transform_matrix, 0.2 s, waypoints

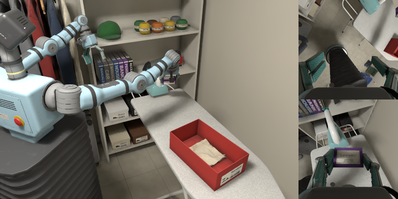R 645 -383 1051, 56 26 -79, 42 -91 0, 75. L 520 16 1150, -8 -34 -94, -12 -93 35, 120. Camera -481 -766 1624, 78 36 -52, 40 -92 -3
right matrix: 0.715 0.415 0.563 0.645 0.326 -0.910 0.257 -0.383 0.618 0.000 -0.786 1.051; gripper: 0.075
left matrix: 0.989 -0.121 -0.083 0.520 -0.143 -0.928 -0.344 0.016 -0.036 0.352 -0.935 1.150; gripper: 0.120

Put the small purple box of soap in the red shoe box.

right matrix: 0.760 0.350 0.547 0.631 0.265 -0.936 0.231 -0.395 0.593 -0.030 -0.805 1.052; gripper: 0.072
left matrix: 0.989 -0.121 -0.082 0.520 -0.143 -0.928 -0.344 0.017 -0.035 0.352 -0.935 1.150
